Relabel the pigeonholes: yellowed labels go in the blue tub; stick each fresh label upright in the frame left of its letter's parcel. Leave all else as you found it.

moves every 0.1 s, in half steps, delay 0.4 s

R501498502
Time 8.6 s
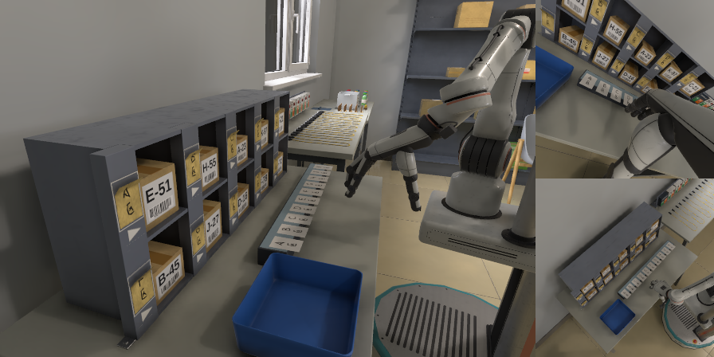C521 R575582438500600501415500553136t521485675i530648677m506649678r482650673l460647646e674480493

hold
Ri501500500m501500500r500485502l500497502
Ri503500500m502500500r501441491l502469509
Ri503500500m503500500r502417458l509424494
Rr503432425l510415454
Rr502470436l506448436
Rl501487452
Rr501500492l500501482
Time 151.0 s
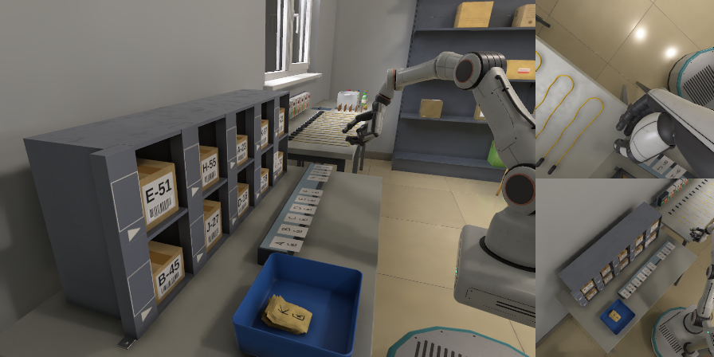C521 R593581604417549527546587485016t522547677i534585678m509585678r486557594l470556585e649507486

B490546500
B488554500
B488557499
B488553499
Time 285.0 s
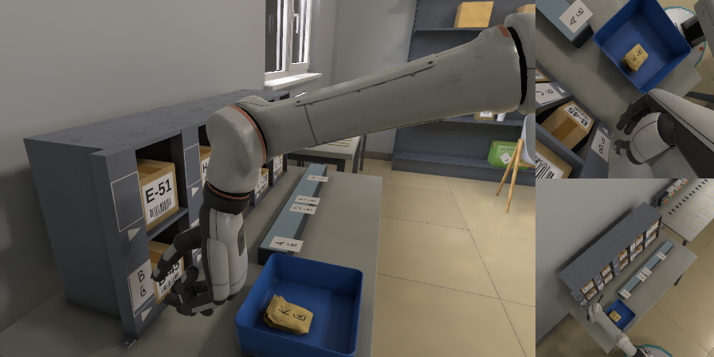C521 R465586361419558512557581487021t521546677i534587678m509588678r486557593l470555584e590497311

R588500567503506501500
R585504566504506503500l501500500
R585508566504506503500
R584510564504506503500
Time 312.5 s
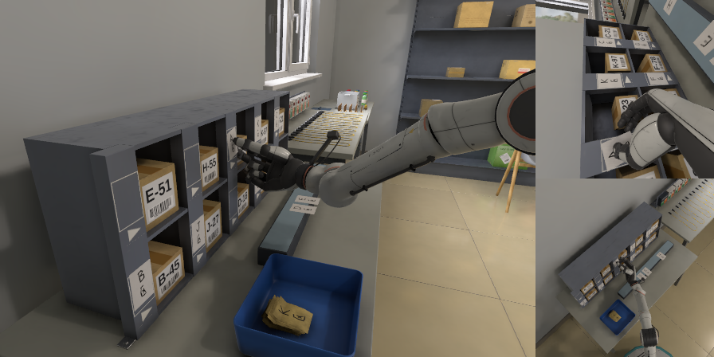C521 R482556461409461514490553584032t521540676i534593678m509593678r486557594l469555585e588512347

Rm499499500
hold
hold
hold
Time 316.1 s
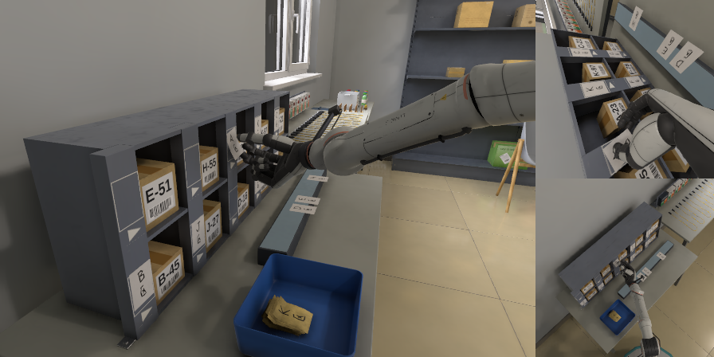C521 R486555459408480535507578562035t521540676i534593678m510598680r486557594l469555585e593502334

Rm498483493
Rm498482493
R497504488m498481492
R498504492
R499504494m498480492
R500502496
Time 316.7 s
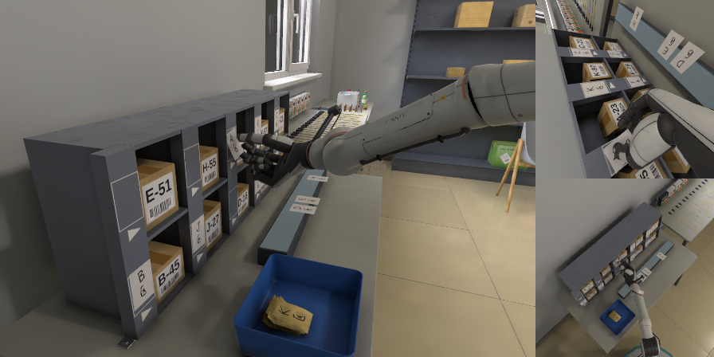C521 R486555459408480535507578563035t521540676i534593678m510598679r486557594l469555585e593503334

R503500496m498482492
R506500504498498501500m500508504
Rm501514506
R504500500m501513505
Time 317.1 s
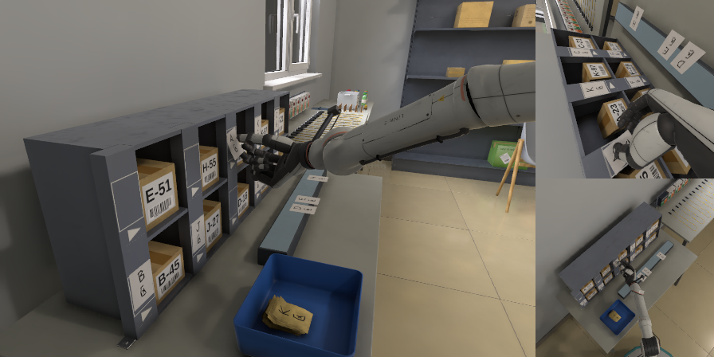C521 R486556459408480534506578562028t521540676i534593678m508585674r486557594l469555585e593503335

Rm501506502
R505498497
hold
hold
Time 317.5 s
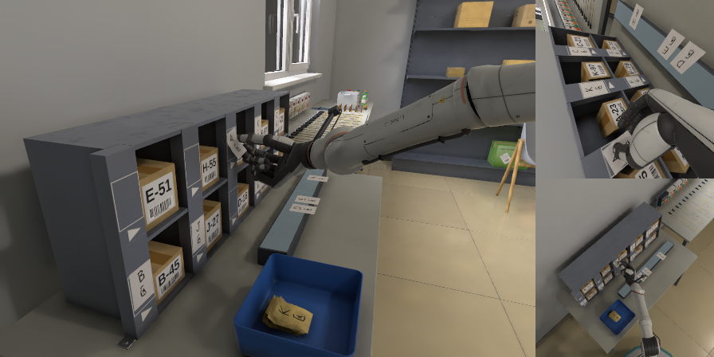C521 R486556460408481533505579562030t521540676i534593678m508589676r486557594l469555585e593503335

hold
hold
hold
hold
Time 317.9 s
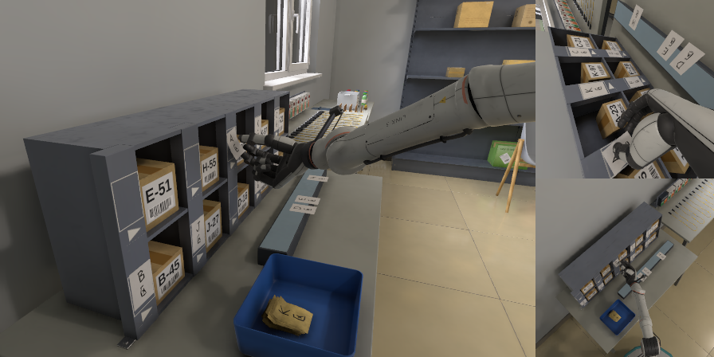C521 R487556460408481533505579561032t521540676i534593678m509593677r486557594l469555585e594503335

R501498497498500501500
R500496496491498504500
R499494494484496508500
R501494493478494509500
R501496493474492510500
R501498493473490513500
R499500494473492513500
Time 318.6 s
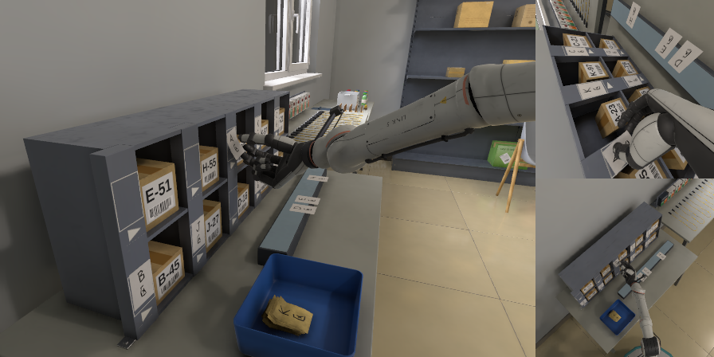C521 R486556459408480533502583556032t521540676i534593678m509593677r486557594l469555585e594503335

R500500496483494506500
hold
hold
R501498497501500502500
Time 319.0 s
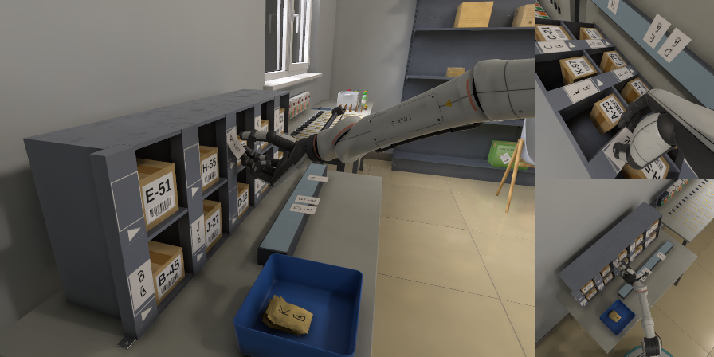C521 R486556458408479532492593537032t521540676i534593678m509593677r486557594l469555585e595503337

hold
R501498497500500500500
hold
hold
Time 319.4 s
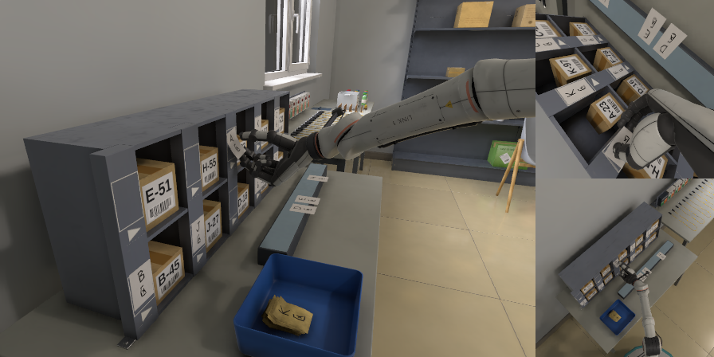C521 R486556458407479532491593535032t521540676i534593678m509593677r486557594l469555585e595503337

R502498499498500501500
R502498499485498505500
R502500499474494510500
R500500496480494510500
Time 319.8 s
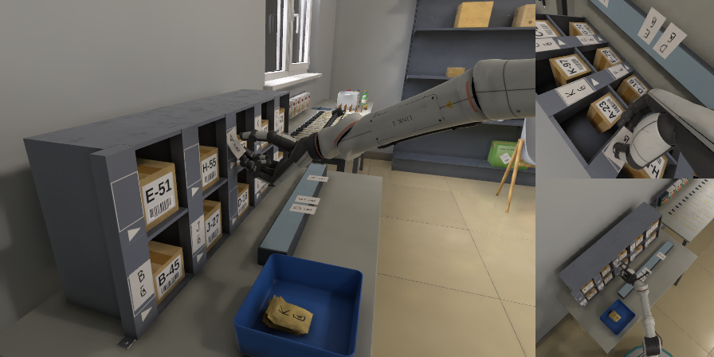C521 R486556458407479532491593535032t521540676i534593678m509593677r486557594l469555585e595503337

R500502491490494507500
R499498489
R498498487501498502500
R498498486504498503500
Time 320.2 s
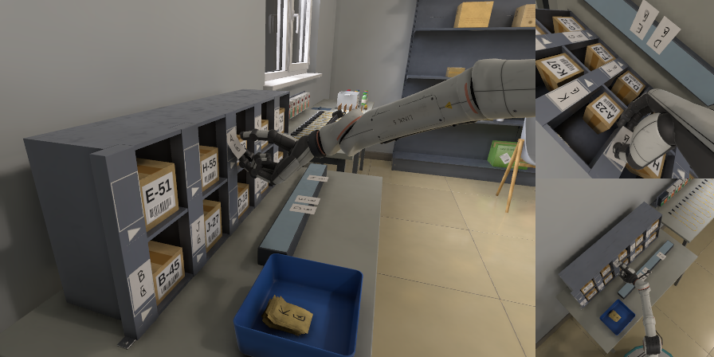C521 R486556457408479532486597521032t521540676i534593678m509593677r486557594l469555585e595504339

R498500487504500503500
R499500489507500501500
R500498487509500500500
R500500487508500498500
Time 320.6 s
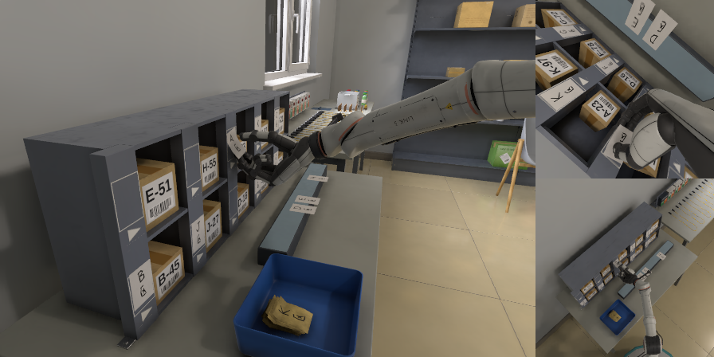C521 R486556455408477530483596520032t521540676i534593678m509593677r486557594l469555585e596504338

R500498491
hold
hold
R504498498t500501500m500499500
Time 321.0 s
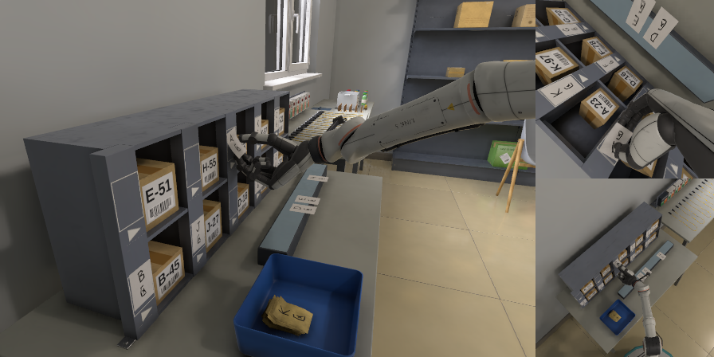C521 R485557453408475529482595526032t521540676i534593678m509593677r486557594l469555585e596503337

Rt500504500i500496500m500496500
R505498496
R505498496t500504500i500496500m500496500
R507498497t500503500i500496500m500496500
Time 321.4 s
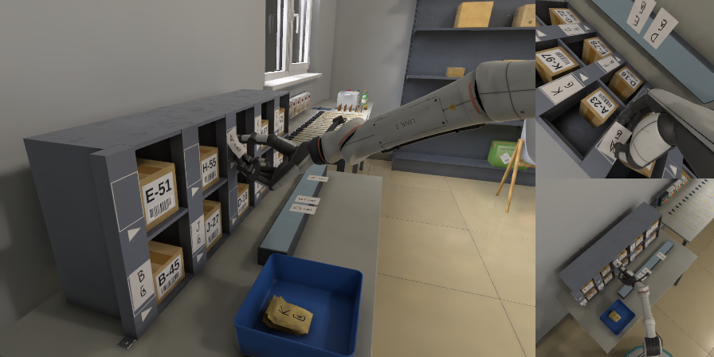C521 R485557452408475529483595526032t521540676i534593678m509592677r486557594l469555585e596503336

R507498497t500503500i500496500
R506498495t500503500
R506500495t500499500i500501500m500501500r500500499l501500499
R507500497t500499500i500501500m500500501
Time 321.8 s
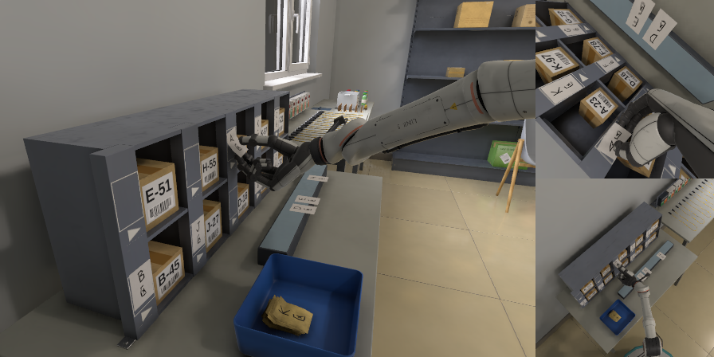C521 R486557452408475529483595526022t522545676i534588678m509587678r486557594l469555585e596503336

R509500496m500501500r499500500l501500500
Rt500501500r500500499l500501500
Rl500501499
hold
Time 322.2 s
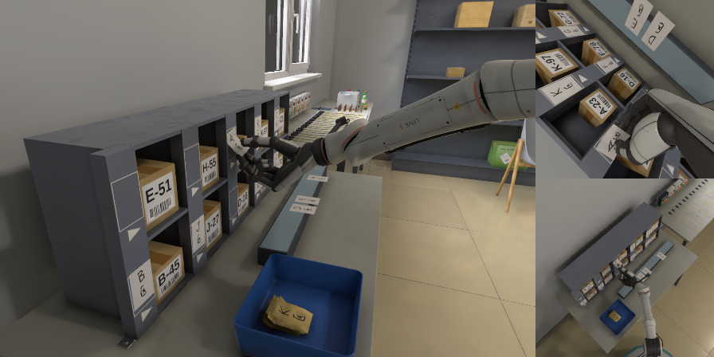C521 R487557451408475529483595526020t522546676i534587678m509586678r486557593l470555584e597502336

Rt500503500i500496500m500496500r500500501l500500501
Rt500503500
Rt500503500i500496500m500496500
Rt499503500i500496500m500496500
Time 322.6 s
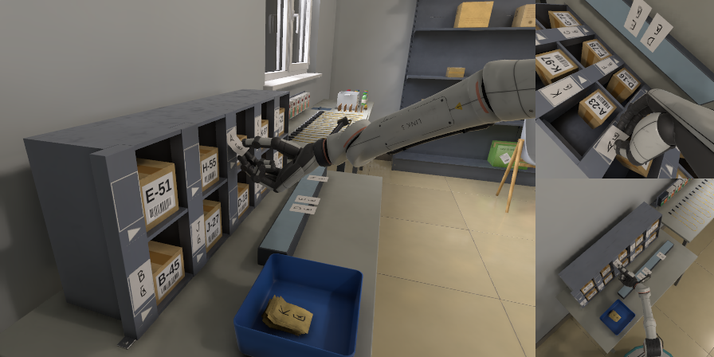C521 R488557451408475529483595526019t522547676i534587678m509587677r486557592l470556583e597502335

Rt499503500i500496500m500496500
Rt500503500i500496500m500496500
Rt500503500i500495500m500496500
Rt500503500i500495500m500496500
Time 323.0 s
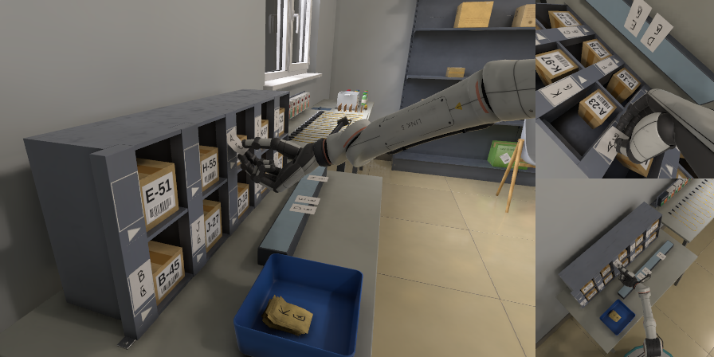C521 R488557451408475529483595526010t522550676i534582678m509582678r486557594l469556585e597502335

Rt500503500i500495500m500496500
Rt500503500m500497500
Rt500499500i499499500m500501500
Rt500499500m500501500r500500499l501500499
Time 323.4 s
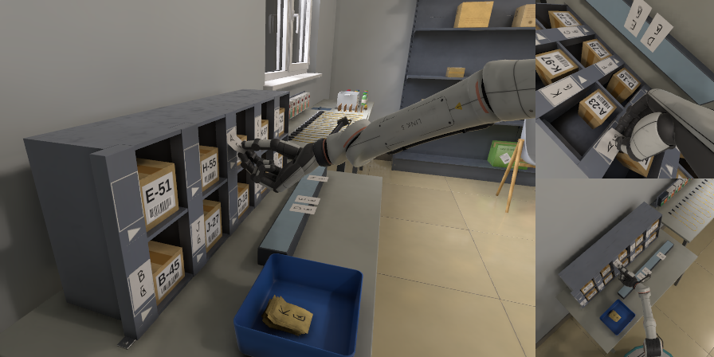C521 R488557451408475529483595526001t521554676i534576678m509576678r486557594l469556585e597502335

Rt500501500i500499500m500499500l501500498
Rm500499500r500500498
Rt500501500
Rt500501500
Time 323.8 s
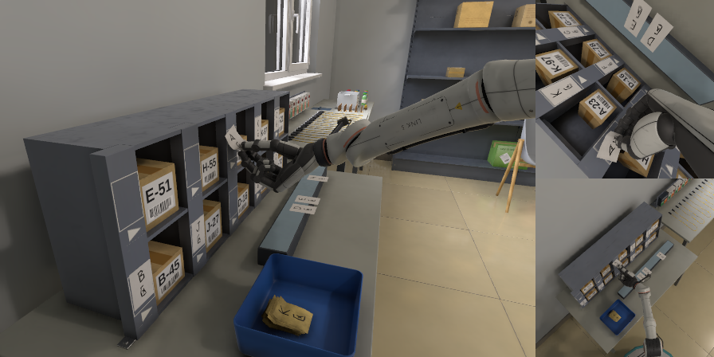C521 R488557451408475529483595526000t521554676i533574678m509575678r486557593l470556585e597502335

hold
hold
R511498495
R520498490m500499500
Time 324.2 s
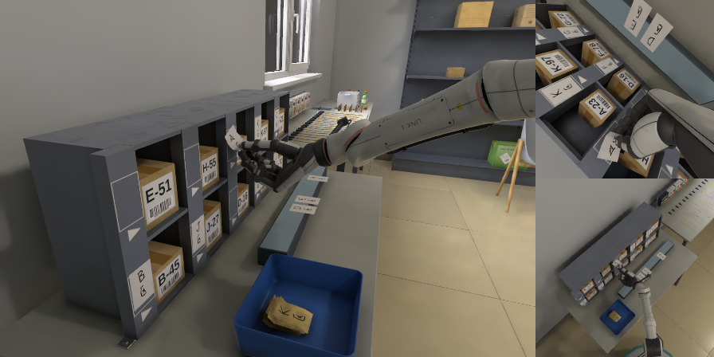C521 R488557451408475529483595526000t521556677i534573678m509574678r486557592l470556583e597502335

R525494488
R525494488
R527490487494500501500
R532484487487500500500
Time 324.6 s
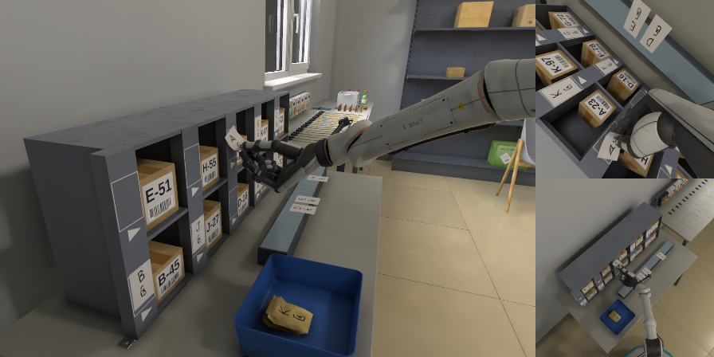C521 R490557450408475529483595526000t522556677i534573678m509574678r486557592l470556583e598501334

R530470488485500501500
R525456488486500502500
R520446490486498502500
R515442495487498502500
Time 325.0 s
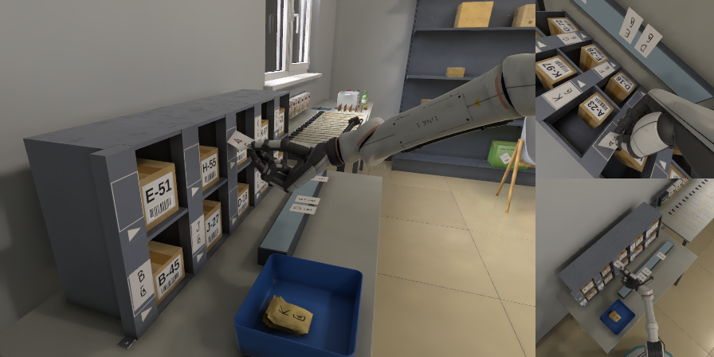C521 R496556448408477531483596521000t522556677i534573678m509573678r486557592l470556583e601499331

R511452495490500503500
R506466495495500503500
R504480498
R502488499498500501500
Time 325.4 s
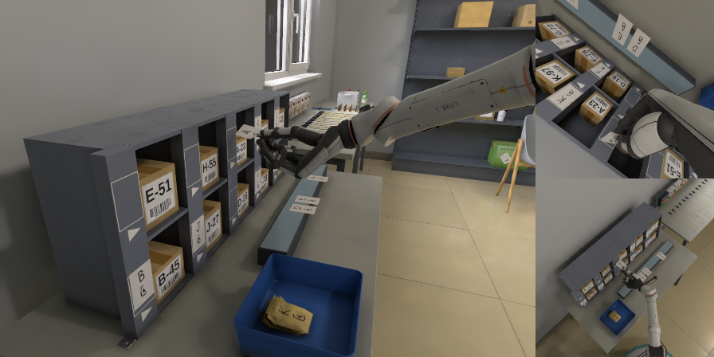C521 R501546446408479533482598510000t522556677i534573678m509573678r486557592l470556583e605497326

hold
hold
hold
R496500502492496506500
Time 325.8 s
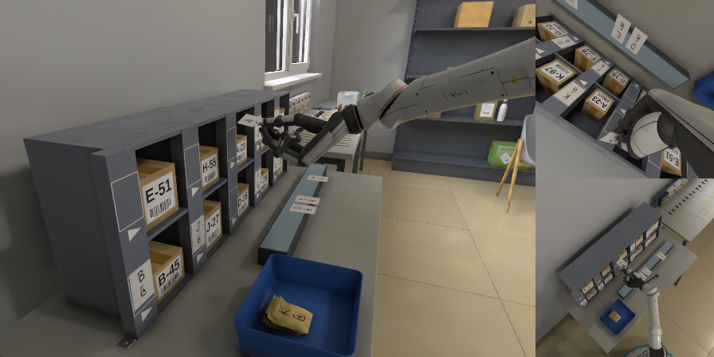C521 R502541446408480534481598507000t522556677i534573678m509573678r486557592l470556583e605496325

R492504502482492513500
R491506504479492517500
R490504503477492518500
R490504503478492515500
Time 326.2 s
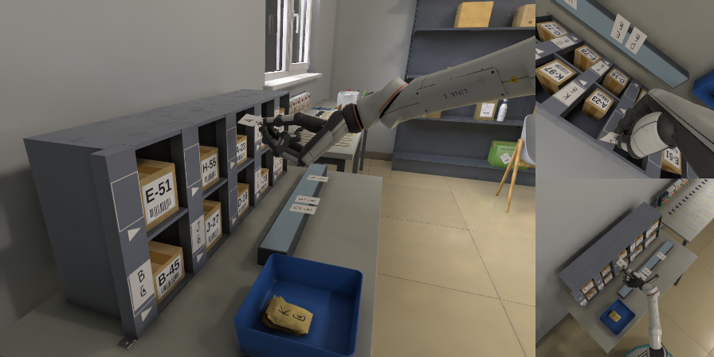C521 R501541446408479534479598504000t522556677i534573678m509573678r486557592l470556583e605497326

R490506503480492514500
R488520503489494510500
R487534504496498502500
R486536502495500489500
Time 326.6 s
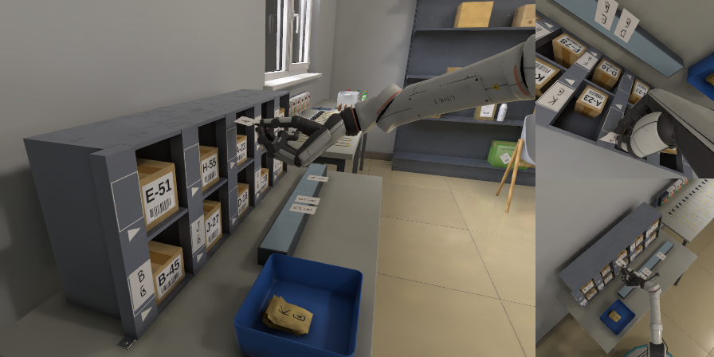C521 R499542447409475533469594485000t522556677i534573678m509573678r486557592l470556583e603500333

R487530504492500479500
R488516503491500478500
R487508502491500478500
R488502503491500478500
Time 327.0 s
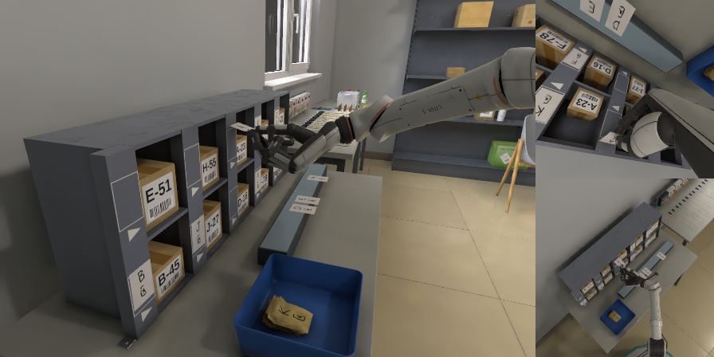C521 R495549448408477532469592478000t522556677i534573678m509573678r486557592l470556583e601502338

R488502503492500479500
R488500503492500479500
R486500502493500481500
R487498504494500483500
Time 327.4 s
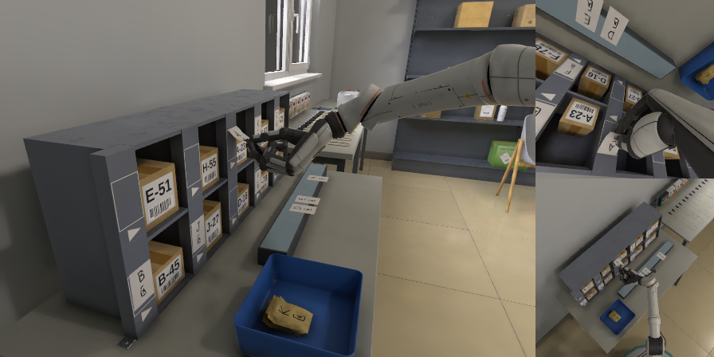C521 R493553449406495533485595472000t522556677i534573678m509573678r486557592l470556583e599504340

R484498503493500481500
R480494505491500476500
R478494506489500472500
R480496505491500478500
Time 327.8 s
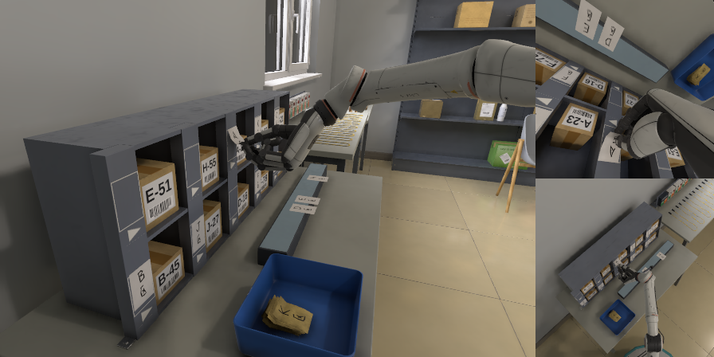C521 R490555450406511533500594467000t522556677i534573678m509573678r486557592l470556583e595507343

R488496503496502487500
R494496501497502495500
hold
hold
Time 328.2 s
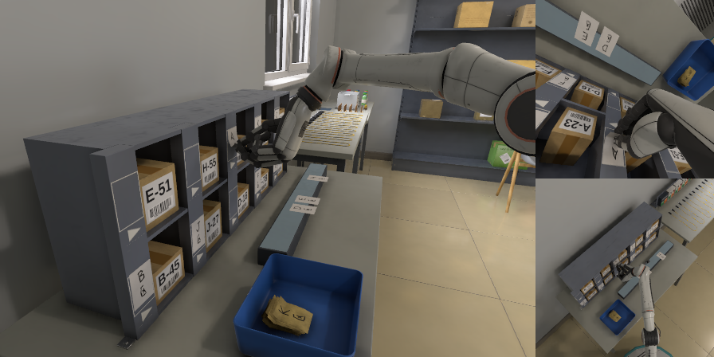C521 R486555452410531531517590461000t522556677i534573678m509573678r486557592l470556583e587515351

hold
hold
R497500499
R495502498502500499500
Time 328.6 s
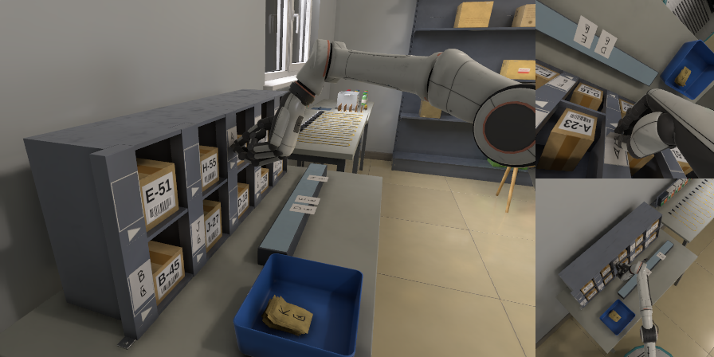C521 R485555452411534532520589460000t522556677i534573678m509573678r486557592l470556583e585517353

R493500499
R495498498
R501498497
hold
hold
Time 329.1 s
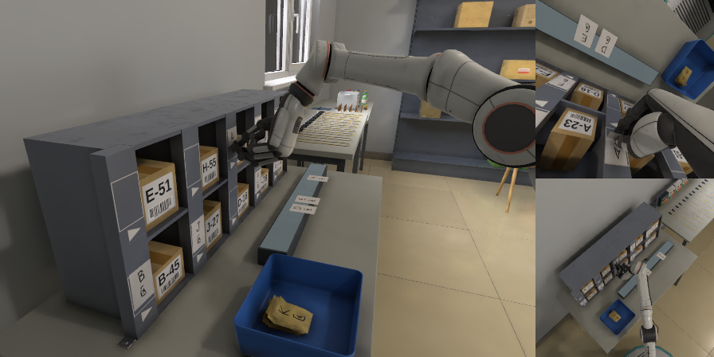C521 R484556452412534532520590460000t522556677i534573678m509573678r486557592l470556583e585518353

hold
hold
hold
R498498496
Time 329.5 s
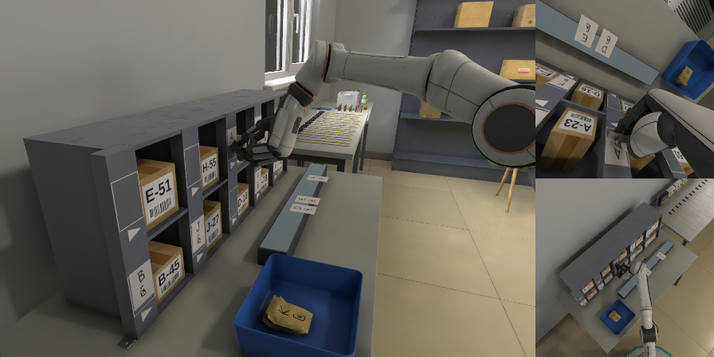C521 R484555452411534532520590460000t522556677i534573678m509573678r486557592l470556583e585518353

R495498498
R493498499
R491498500
hold
